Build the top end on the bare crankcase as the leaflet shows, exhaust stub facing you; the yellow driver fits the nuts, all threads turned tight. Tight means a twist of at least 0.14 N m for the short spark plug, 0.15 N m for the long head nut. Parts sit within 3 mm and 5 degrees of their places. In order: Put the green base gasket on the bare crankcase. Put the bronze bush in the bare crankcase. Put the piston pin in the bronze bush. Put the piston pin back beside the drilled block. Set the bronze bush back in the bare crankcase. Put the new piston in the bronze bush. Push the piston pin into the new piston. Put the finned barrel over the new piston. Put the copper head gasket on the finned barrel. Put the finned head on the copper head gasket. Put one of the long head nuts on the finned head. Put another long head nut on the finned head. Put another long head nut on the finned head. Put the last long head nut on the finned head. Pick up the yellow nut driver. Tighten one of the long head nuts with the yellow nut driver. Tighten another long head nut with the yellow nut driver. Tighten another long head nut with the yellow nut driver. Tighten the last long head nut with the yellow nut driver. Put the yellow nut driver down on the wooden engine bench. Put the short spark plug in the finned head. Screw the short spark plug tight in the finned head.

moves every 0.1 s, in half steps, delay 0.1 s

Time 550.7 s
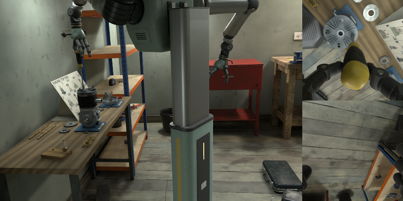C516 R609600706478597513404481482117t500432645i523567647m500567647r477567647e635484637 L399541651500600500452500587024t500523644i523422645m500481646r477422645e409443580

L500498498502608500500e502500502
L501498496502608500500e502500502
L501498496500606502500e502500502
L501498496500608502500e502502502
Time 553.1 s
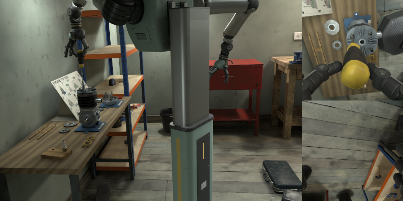C516 R609600706478597513404481482117t500432645i523567647m500567647r477567647e635484637 L399541652500600500596500473032t500527644i523420644m500477646r477420644e415437581

L501500496500424498500t500507501i500484490m500493501r500486492
L501500496500404498500t500503501i500485490r500487491e474532496
L499498496500390500500i500490493m500499500r500488491
L499498496500382500500i500493495
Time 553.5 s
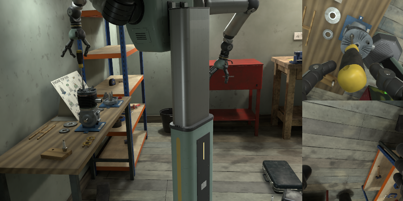C516 R609600706478597513404481482117t500432645i523567647m500567647r477567647e635484637 L399542652500600500591500541045t500533645i523401633m500470647r477404634e410442579

L501498496500382498500i500496497r500494495
L501500496500386498500
L501498496498388498500
L501498496498384498500
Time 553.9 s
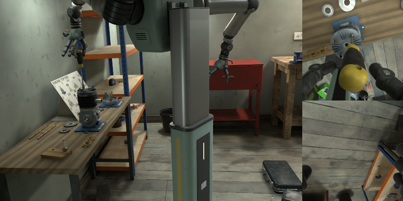C516 R610600706478597513404481482117t500432645i523567647m500567647r477567647e635484637 L399541652501600500527499596045t500532645i523398629m500470646r477398630e405448579

L501500496500384500500e489520504
L501500496500384500500e495512503
L501498496500386500500e503500505
L501498496500388498500e503500505
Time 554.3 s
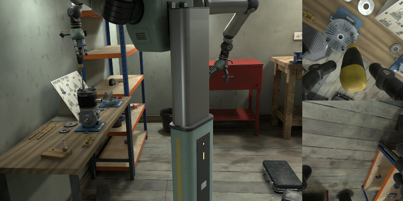C516 R609600706478597513404481482117t500432645i523567647m500567647r477567647e635484637 L399542652500600500444500583045t500532645i523398629m500470646r477398629e404451578

L501498496500390498500e503498505
L499500496500386498500e501502504
L501498496500388500500e501502504
L501498496500388500500e501502504
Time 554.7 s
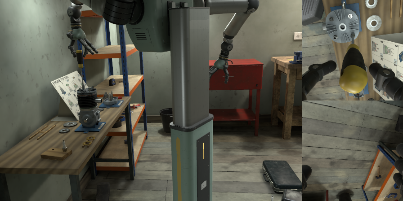C516 R610600706478597513404481482117t500432645i523567647m500567647r477567647e635484637 L399542652500600501401500513045t500532645i523398629m500470646r477398629e404451578

L501498496500388498500e501502504
L501498496500388498500e503498505
L499498496500388498500e503500505
L501498496500388498500e503500505
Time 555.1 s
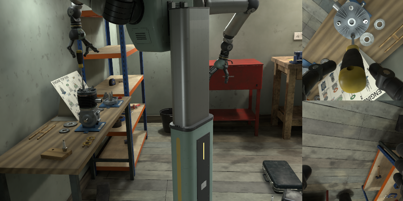C516 R610600706478597513404481482117t500432645i523567647m500567647r477567647e635484637 L399541652500600500425500434045t500532645i523398629m500470646r477398629e404451579

L501500496500388498500e501502504
L501498496500388500500e501502504
L499498496500388500500e501502504
L501498496500386498500e501502504
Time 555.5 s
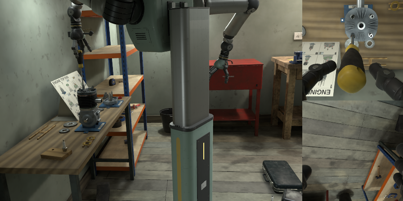C516 R609600706478597513404481482117t500432645i523567647m500567647r477567647e635484637 L399542652500600500499500400045t500532645i523398629m500470646r477398629e404451579

L501498496500388498500e503498503
L501500496500388498500
L501498496500386500500e491518502
L499500496500392500500e495512503
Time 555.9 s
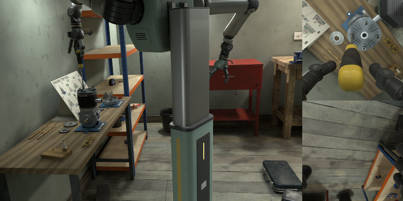C516 R610600706478597513404481482117t500432645i523567647m500567647r477567647e635484637 L399542651500600500575500434045t500532645i523398629m500470646r477398629e403453579

L498498498500436500500
hold
L503498497500498500500
hold
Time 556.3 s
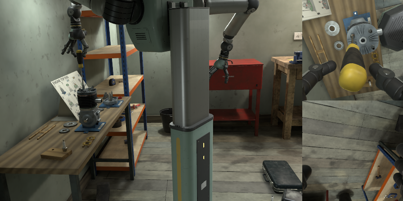C516 R609600706478597513404481482117t500432645i523567647m500567647r477567647e635484637 L399542652500600500591500458045t500532645i523398629m500470646r477398629e403454579

hold
L499498496t500498500m500502500
Lt500495500m500504500
L499498496t500495500m500505500
L499498496502502500500t500495500m500504500
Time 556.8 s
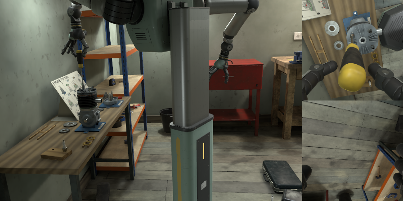C516 R609600706478597513404481482117t500432645i523567647m500567647r477567647e635484637 L399542652500600500591500458039t500529645i523398629m500473646r477398629e403454579

L501498496502506500500t500495500m500504500
L501498496500510500500t500495500m500504500
L501498496500520500500t500495500m500504500
L500498498500536500500t500495500m500504500
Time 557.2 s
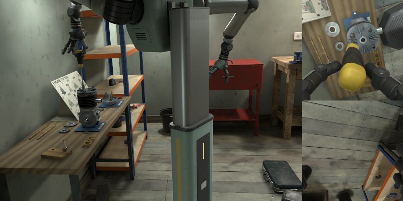C516 R610600706478597513404481482117t500432645i523567647m500567647r477567647e635484637 L399541651500600500587500450029t500524645i523398629m500477646r477398629e403453578

L500498498500566500500t500495500m500504500e511482505
L500498498500594500500t500496499m500506499
L501498496502606500500t500489496i500503502m500518493r500505504
L501498496502608500500t500482492i500506505m500529487r500506505e516476502
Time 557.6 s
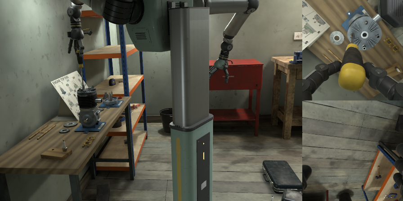C516 R610600706478597513404481482117t500432645i523567647m500567647r477567647e635484637 L399541652500600500540500408025t500521645i523398630m500479647r477399630e405449579

L499498496500606502500t500480491i500508507m500531485r500506505
L501498496500608502500t500479491i500506505m500531485r500506505
L500498498502608500500i500505503r500506505
L501498496502608500500t500480492i500504503r500507505
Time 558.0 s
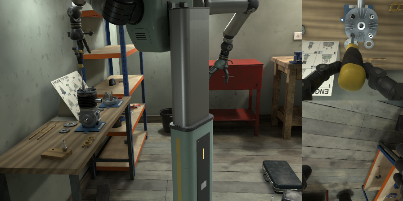C516 R610600706478597513404481482117t500432645i523567647m500567647r477567647e635484637 L399542652500600500461500408023t500520644i523408638m500479646r477406636e408444579

L501498496500606502500r500507504e507494504
L501498496500608502500e501502504
L500498498500608500500r500505503e501502504
L498498498500608500500i500501500r500507504e502500502
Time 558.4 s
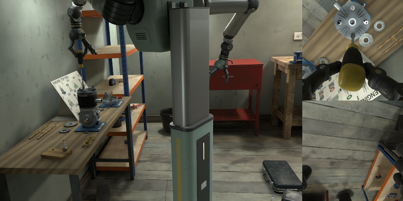C516 R609600706478597513404481482117t500432645i523567647m500567647r477567647e635484637 L399542652500600500406500465023t500520644i523411640m500479646r477413641e409443579

L501498496502606502500e502500502
L501498496502608502500e502500502
L501498496500608502500i500504502r500503501e502502502
L499498496500608500500i500506503
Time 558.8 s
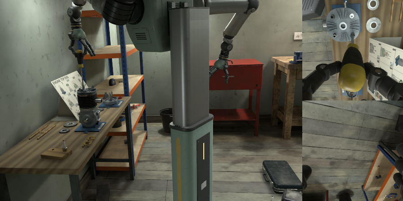C516 R610600706478597513404481482117t500432645i523567647m500567647r477567647e635484637 L399542651500600500410500544023t500520644i523413641m500479646r477420644e409443579

L501498496500606500500e503498503
L501498496502608502500i500505503r500502501e498504502
L501498496502608502500i500505502e502500502
L501498496500606500500e503500503
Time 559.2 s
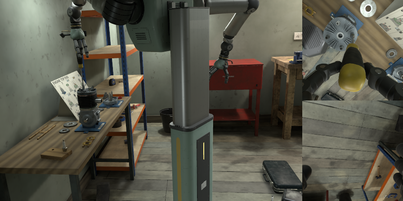C516 R609600706478597513404481482117t500432645i523567647m500567647r477567647e635484637 L399542651500600500470500595023t500520644i523420644m500479646r477422645e409443579

L501498496500608500500e499504504
L500498498502608502500e502500502
L500498498502608502500e502500502
L501498496500608500500e500502500
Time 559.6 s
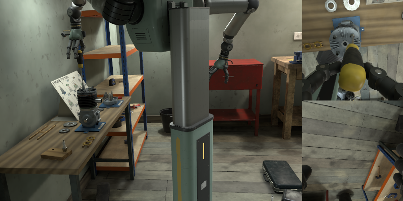C516 R609600706478597513404481482117t500432645i523567647m500567647r477567647e635484637 L399542652500600500548500588023t500520644i523422645m500479646r477422645e409443579

L501498496500608500500e502500502
L499498496502608500500e502500502
L501498496502608500500
L501498496500606502500
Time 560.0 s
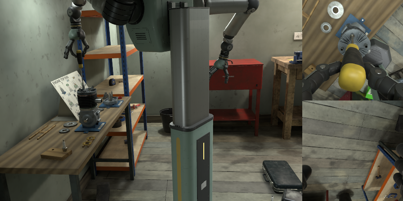C516 R609600706478597513404481482117t500432645i523567647m500567647r477567647e635484637 L399542652501600501597499525023t500520644i523422645m500479646r477422645e410442579

L501498496500602502500
L502498498502594500500e527474508
L500498498502566500500e531472509
L499498496500528500500
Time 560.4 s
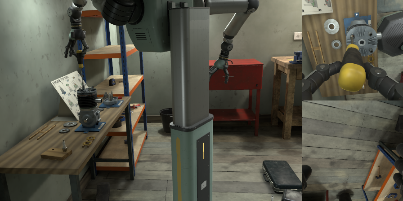C516 R610600706478597513404481482117t500432645i523567647m500567647r477567647e635484637 L399542652500600500592500460023t500520644i523422645m500479646r477422645e416436581

hold
hold
Lt500486495m500523491
Lt500496499m500507498
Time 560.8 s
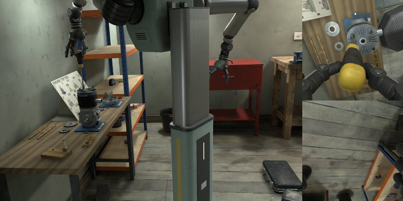C516 R609600706478597513404481482117t500432645i523567647m500567647r477567647e635484637 L399542652500600500591500458024t500521644i523422645m500479646r477422645e416436581

Lt500501500m500499500
L501498496500498500500
L501498496500494500500t500501500
L501498496500490500500m500500499
L499498496500480500500t500503500m500498500
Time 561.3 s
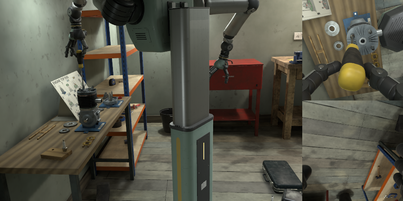C516 R610600706478597513404481482117t500432645i523567647m500567647r477567647e635484637 L399542652500600500592500461028t500523645i523422645m500477646r477422645e416436581

L499498496500466500500t500509500i500491495m500493500r500491495
L501498496500444500500t500510500i500484491m500491501r500485492
L500500498500424500500t500507500i500483490m500494501r500481488
L500500498500410500500i500488492m500498500r500485490e472530496
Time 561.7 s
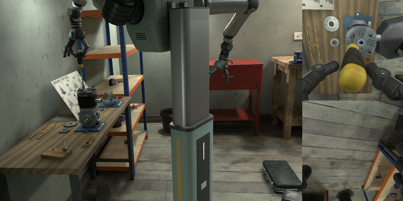C516 R609600706478597513404481482117t500432645i523567647m500567647r477567647e635484637 L399542651500600500600500493042t500530645i523411639m500470647r477412640e414438581

L501498496502400498500i500491493r500489492
L499500494500396498500i500493495
L499500494500394500500r500497497
L501498496500394500500i500497498
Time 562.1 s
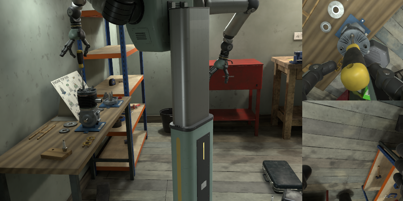C516 R609600706478597513404481482117t500432645i523567647m500567647r477567647e635484637 L399542651500600500577500563044t500532645i523399631m500470646r477399631e408445579

L500498498500394498500r500498498
L501500496500394498500e490522506
L499500496500392500500r500497498
L501498496500394500500r500496496e495514505
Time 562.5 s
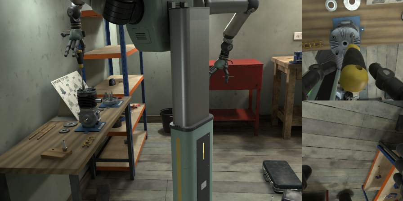C516 R609600706478597513404481482117t500432645i523567647m500567647r477567647e635484637 L399542652500600501509499600044t500532645i523398629m500470646r477400632e404450578

L501498496500400498500r500498498e503500505
L501498496500438498500
L501498496500480500500
hold
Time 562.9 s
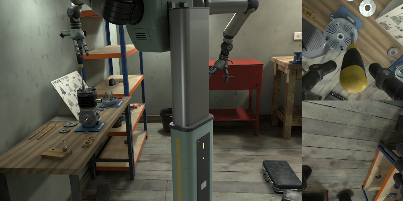C516 R610600706478597513404481482117t500432645i523567647m500567647r477567647e635484637 L399542651500600501452500588044t500532645i523398629m500470646r477398629e404450578

hold
Lt500496500m500503500
Lt500495500m500505500
Lt500495500
L501498496500502500500t500495500m500504500
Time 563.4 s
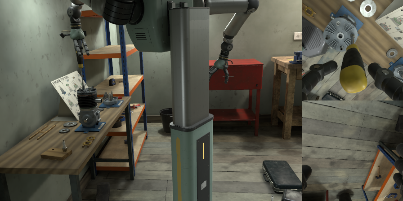C516 R609600706478597513404481482117t500432645i523567647m500567647r477567647e635484637 L399542651500600500453500588038t500529645i523398629m500473646r477398629e404450579

L501498496500506500500t500495500m500504500
L501498496500510500500t500495500m500504500
L501498496500520500500t500495500m500504500
L500498498500536500500t500499500m500501500
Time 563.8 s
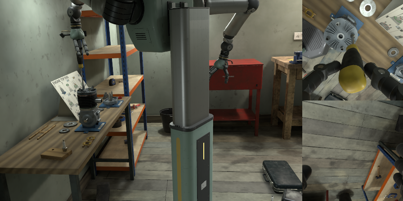C516 R610600706478597513404481482117t500432645i523567647m500567647r477567647e635484637 L399542651500600500458500591030t500524645i523398629m500477646r477398629e405449579

L500498498500562500500t500492497i500501501m500512496r500502502e513482505
L501498496502586500500t500485494i500504504m500524490r500506505
L501498496502598500500t500479492i500507506m500531486
L501498496502600502500t500480492i500507506r500506505
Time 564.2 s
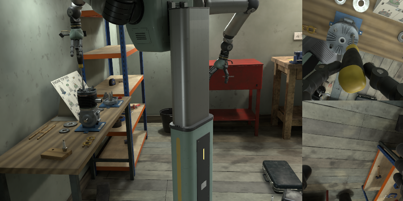C516 R609600706478597513404481482117t500432645i523567647m500567647r477567647e635484637 L399542651501600500509500600026t500522644i523400631m500479646r477401632e407445579

L501498496500600502500t500479492i500507505m500530487r500506505e515486507
L501498496500600500500i500507505r500507505e509494506
L500498498500600500500r500507505e503500503
L501498496502600500500i500507504
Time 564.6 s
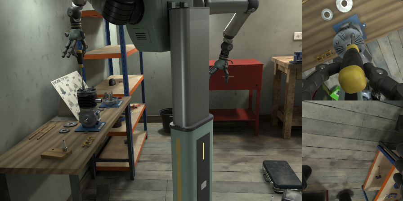C516 R610600706478597513404481482117t500432645i523567647m500567647r477567647e635484637 L399542652500600500574500567025t500522644i523409638m500479646r477409638e409443580

L501498496502600500500t500480492r500505503
L501498496500600502500i500505503r500503502
L501498496500600502500i500505503r500503501
L501498496500594500500
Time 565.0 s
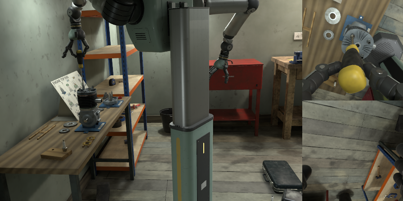C516 R609600706478597513404481482117t500432645i523567647m500567647r477567647e635484637 L399542652500600500600500499026t500522644i523415642m500479646r477413641e413439581

L501498496500482500500r500502501
Lr500505502
hold
hold
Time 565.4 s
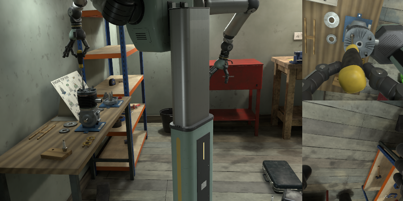C516 R609600706478597513404481482117t500432645i523567647m500567647r477567647e635484637 L399542652500600500600500498025t500522644i523418644m500479646r477418643e413439581

Lr500504502
L500498498500504500500
L500498498500514500500
L501498496500524500500
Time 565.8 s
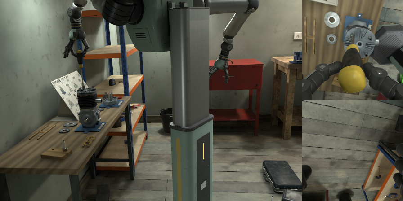C516 R610600706478597513404481482117t500432645i523567647m500567647r477567647e635484637 L399542652500600500600500495025t500522644i523418644m500479646r477422645e413439581

L499498496500530500500
L501498496502532500500
L501498496502530500500
L501498496500528500500
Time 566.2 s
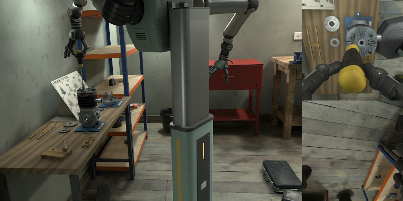C516 R609600706478597513404481482117t500432645i523567647m500567647r477567647e635484637 L399542652500600500596500473026t500522644i523418644m500479646r477423645e414438581

L501498496500490500500
hold
hold
hold
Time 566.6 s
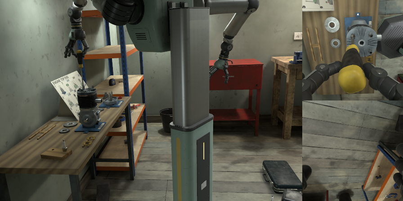C516 R609600706478597513404481482117t500432645i523567647m500567647r477567647e635484637 L399542652499600500597501476025t500522644i523418644m500479646r477423645e414438581

hold
L500498498500492500500t500476489m500536481
L500496498500484500500t500475489m500538480
L501494496500474500500t500474488m500538479
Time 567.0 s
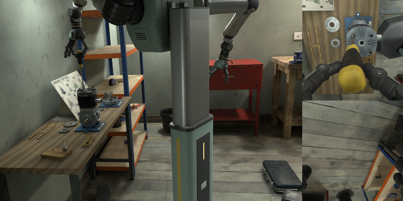C516 R610600706478597513404481482117t500432645i523567647m500567647r477567647e635484637 L399542652499600500598501480025t500522644i523418644m500479646r477423645e414438581

L501490494500470500500
L505476495500480498500
L512464494
L518468494
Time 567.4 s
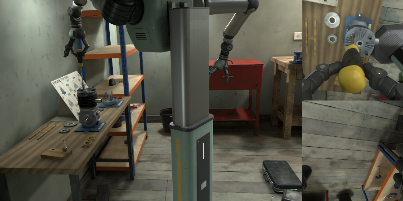C516 R609600706478597513404481482117t500432645i523567647m500567647r477567647e635484637 L399539652500600500600500496024t500521644i523418644m500479646r477423645e414437580

L520480494
hold
L503496497
hold
